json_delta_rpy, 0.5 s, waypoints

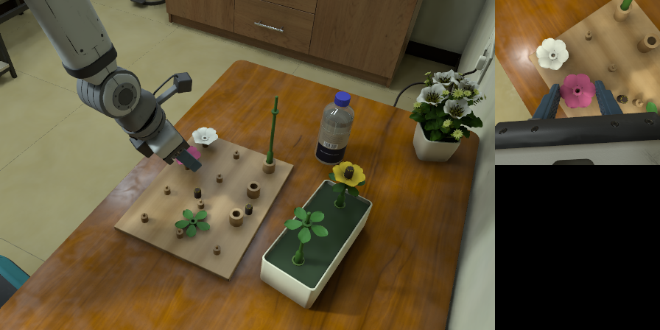R 390 450 47, 17 47 -86, 94 -34 0, 51. Camera 803 25 631, -38 58 -72, 81 58 4

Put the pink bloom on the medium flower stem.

{"arm": {"position": {"x": 150.2, "y": -38.3, "z": 102.3}, "rotation": {"roll": -2.0, "pitch": -1.0, "yaw": -34.1}, "grip": 0.44}}
